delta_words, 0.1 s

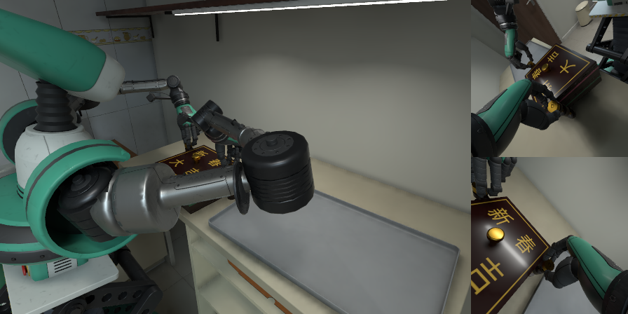R -35 409 741, -1 100 0, 53 0 85, 17, tips 8 32 123, 25 61 125, 5 67 125, -10 43 56, -22 42 51. L -186 409 928, 2 100 0, -52 1 85, 16, tips 22 -31 124, 26 -66 126, 5 -59 124, -10 -43 56, -22 -42 50. Base. Camera 529, -1 46 89, 100 3 0

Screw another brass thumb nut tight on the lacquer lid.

R right 1 tipaway 0 open 1t500499500i500501500m500501500r500500500l500500500 L right 1 near 1 cw 1 open 1t500501500i500499500m500499500r500500500l501500501 B500500500
